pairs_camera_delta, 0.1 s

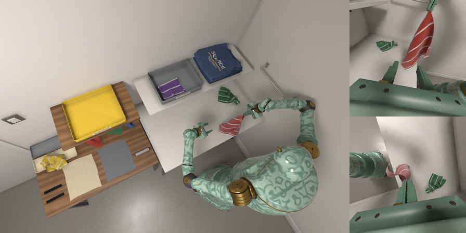R 514 -17 1325, -32 28 91, -40 -91 14, 2. L 255 83 1368, 75 -22 63, 48 84 -27, 48. Base. Camera 2344, 7 -39 -92

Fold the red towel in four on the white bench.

R: position x=-22 y=+0 z=-28 rotation rx=-1.7 ry=-0.5 rz=-1.5 grip=+1 | L: position x=+5 y=+29 z=+20 rotation rx=+1.0 ry=+4.2 rz=-0.6 grip=+3 | base forward=+0 left=+0 turn_left=+0.0
